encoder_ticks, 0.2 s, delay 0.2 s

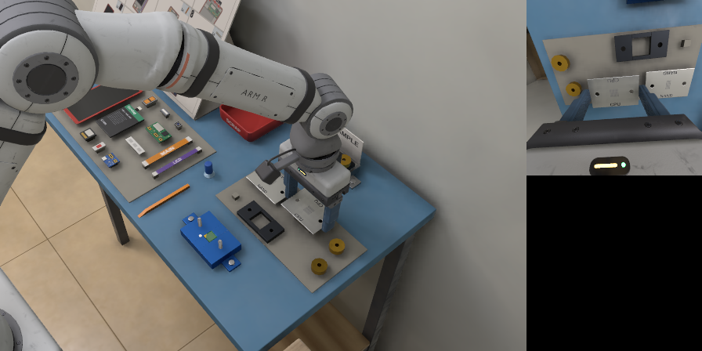R joints 19 32 95 0 53 -16, 592 -186 41, 0 0 -100, 6 100 0, 79. Torso joints 370. Camera 145 -549 792, 44 47 -76, 73 -69 0
2268,2417,3125,2048,2652,1868,79,370

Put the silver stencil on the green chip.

2249,2281,3309,2049,2606,1887,76,370
